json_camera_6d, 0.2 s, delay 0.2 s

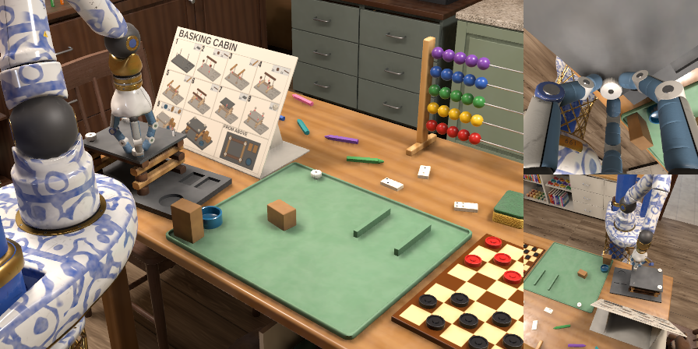R -278 -58 1598, 4 87 48, 96 11 -27, 24, tips 0 -20 147, 19 8 146, -15 13 146. Base. Camera 840, -4 -87 -48
{"arm": {"position": [-0.278, -0.058, 1.598], "rotation": [0.285, -0.474, 0.833, 0.958, 0.107, -0.267], "gripper": 0.024, "thumb": [0.000, -0.020, 0.147], "index": [0.019, 0.008, 0.146], "middle": [-0.015, 0.013, 0.146]}, "base": [0.000, 0.000, 0.000]}

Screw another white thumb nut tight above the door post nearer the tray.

{"arm": {"position": [-0.278, -0.058, 1.598], "rotation": [0.285, -0.473, 0.834, 0.958, 0.107, -0.267], "gripper": 0.036, "thumb": [0.000, -0.027, 0.147], "index": [0.023, 0.013, 0.146], "middle": [-0.022, 0.014, 0.146]}, "base": [0.000, 0.000, 0.000]}
